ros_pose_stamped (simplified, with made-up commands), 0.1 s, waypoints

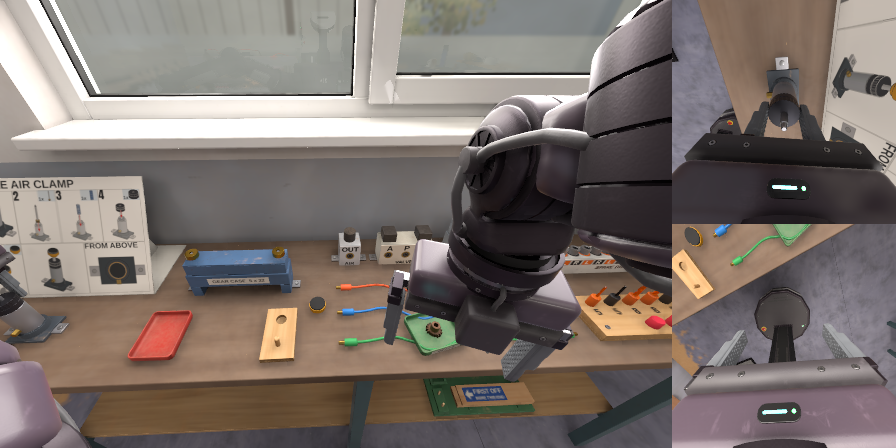R 304 -40 282, 0 0 -100, 0 -100 0, 110. L 235 778 104, 0 0 -100, 98 19 0, 43. Base. Camera 136 31 549, 76 24 -60, 31 -95 0
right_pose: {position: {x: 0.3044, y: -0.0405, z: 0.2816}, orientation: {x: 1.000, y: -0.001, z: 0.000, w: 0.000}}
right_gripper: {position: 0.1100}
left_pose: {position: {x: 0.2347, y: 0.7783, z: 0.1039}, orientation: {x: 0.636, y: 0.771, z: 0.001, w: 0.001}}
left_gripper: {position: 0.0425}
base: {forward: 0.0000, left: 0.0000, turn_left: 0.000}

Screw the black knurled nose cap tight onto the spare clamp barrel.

right_pose: {position: {x: 0.3043, y: -0.0408, z: 0.2816}, orientation: {x: 1.000, y: -0.001, z: 0.000, w: 0.000}}
left_pose: {position: {x: 0.2353, y: 0.7778, z: 0.1037}, orientation: {x: 0.751, y: 0.660, z: 0.000, w: 0.001}}
left_gripper: {position: 0.0321}
base: {forward: 0.0000, left: -0.0001, turn_left: 0.000}
